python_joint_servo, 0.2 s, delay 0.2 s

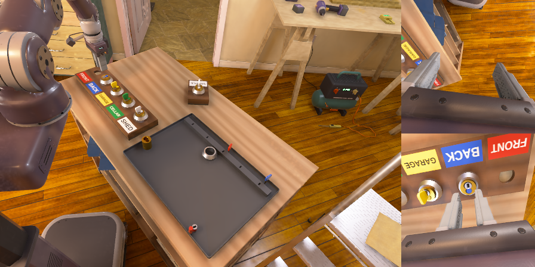R joints 0 76 -3 66 0 40 54, 584 -186 927, 1 0 -100, 81 58 1, 25. L joints -25 8 30 112 0 30 25, 345 59 1100, 0 0 -100, 0 100 0, 94. Torso joints 859. Base. Camera -358 -466 1555, 64 -13 -76, -11 -99 7
right.servo_j([-0.005, 1.328, -0.057, 1.158, 0.004, 0.696, 0.949])
right.gripper.move(0.025)
left.servo_j([-0.428, 0.138, 0.530, 1.957, -0.001, 0.516, 0.428])
left.gripper.move(0.094)
torso.move(0.859)
base.move(0.000, 0.000, 0.000)

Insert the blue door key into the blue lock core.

right.servo_j([-0.005, 1.322, -0.059, 1.160, 0.004, 0.705, 0.949])
